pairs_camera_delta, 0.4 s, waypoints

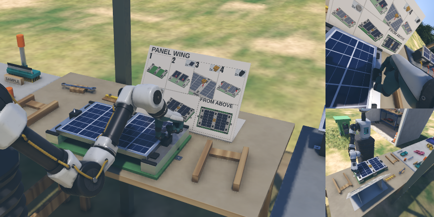R 14 98 1395, -2 89 46, 69 -32 64, 10, tips 18 29 106, 18 64 108, 7 44 74, -10 40 65, -21 39 59. Base. Camera 811, 2 -88 -47

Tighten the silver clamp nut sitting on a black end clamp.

position x=+2 y=+0 z=+0 rotation rx=+0.9 ry=-38.5 rz=-19.9 grip=-1 thumb thumb_x=+0 thumb_y=+0 thumb_z=+0 index index_x=+0 index_y=+0 index_z=+0 middle middle_x=+0 middle_y=+0 middle_z=+0 ring ring_x=+0 ring_y=+0 ring_z=+1 little little_x=+0 little_y=+0 little_z=+0 | base forward=+0 left=+0 turn_left=+0.0
